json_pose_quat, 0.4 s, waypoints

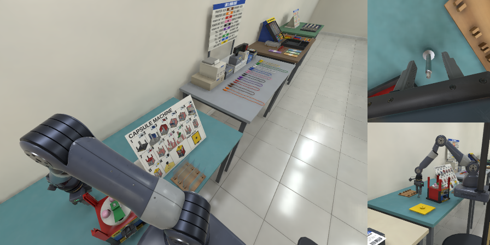R 508 193 813, 0 -1 -100, 91 -41 0, 52. Base. Camera -4 93 1560, 47 -54 -70, -75 -66 0
{"arm": {"position": [0.508, 0.193, 0.813], "rotation": [0.002, 0.839, 0.545, -0.004], "gripper": 0.052}, "base": [0.000, 0.000, 0.000]}

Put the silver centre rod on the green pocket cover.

{"arm": {"position": [0.508, 0.194, 0.779]}}
